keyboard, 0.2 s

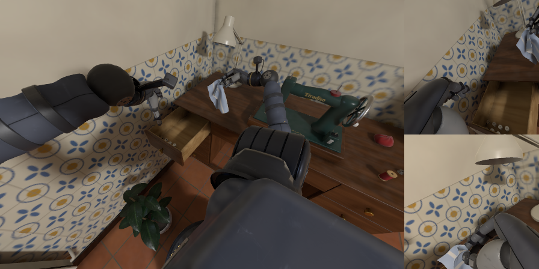R 101 360 661, -88 48 -2, -10 -13 99, 0, tips 15 40 124, 20 55 126, 4 54 126, -12 48 122, -27 49 109. L -149 299 373, 8 97 21, 15 20 -97, 96, tips 15 12 123, 21 -106 124, 4 -106 125, -13 -107 122, -28 -104 102. Camera 1347, 0 76 65, 100 0 0

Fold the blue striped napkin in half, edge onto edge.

-
